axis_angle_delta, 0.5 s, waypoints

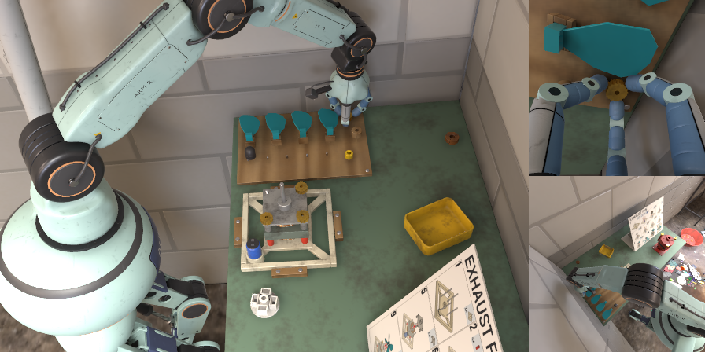R 560 186 18, 0 12 -99, 44 89 11, 24, tips 0 -20 147, 17 10 147, -18 10 147. Base. Camera 215 -779 1035, 8 64 -77, 96 -25 -10

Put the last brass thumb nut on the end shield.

position: 0.0 0.0 -0.1; rotation: 0.96 -0.22 0.15 0.1; gripper: 0.4; thumb: 0.0 1.2 -0.5; index: -1.5 -0.9 -0.7; middle: 1.5 -0.9 -0.7
base: 0.0 0.0 0.0
